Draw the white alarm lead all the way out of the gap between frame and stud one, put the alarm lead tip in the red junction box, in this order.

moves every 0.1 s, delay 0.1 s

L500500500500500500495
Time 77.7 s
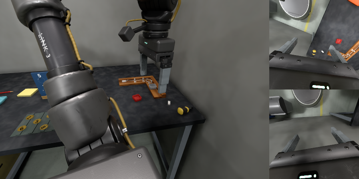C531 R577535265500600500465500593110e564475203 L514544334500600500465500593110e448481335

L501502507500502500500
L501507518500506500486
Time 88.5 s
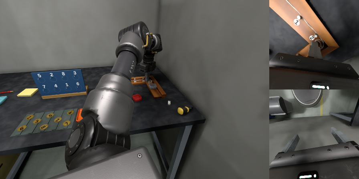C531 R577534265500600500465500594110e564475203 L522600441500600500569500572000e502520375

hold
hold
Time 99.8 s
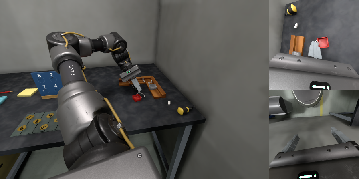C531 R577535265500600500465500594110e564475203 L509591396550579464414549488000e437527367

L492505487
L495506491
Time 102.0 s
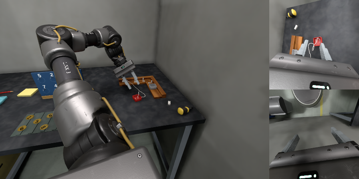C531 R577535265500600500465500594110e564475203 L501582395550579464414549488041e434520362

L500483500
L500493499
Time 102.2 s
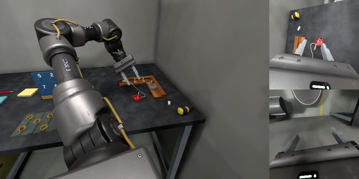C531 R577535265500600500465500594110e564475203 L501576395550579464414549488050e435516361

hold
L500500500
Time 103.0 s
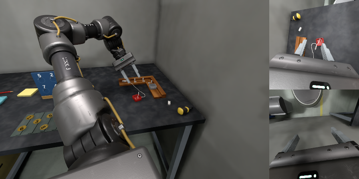C531 R577535265500600500465500594110e564475203 L501574395550579464414549488050e436515361

hold
hold
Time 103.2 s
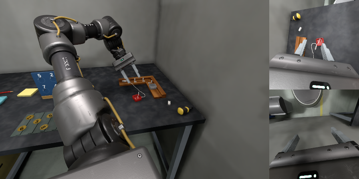C531 R577535265500600500465500594110e564475203 L501574395550579464414549488050e436515361

done
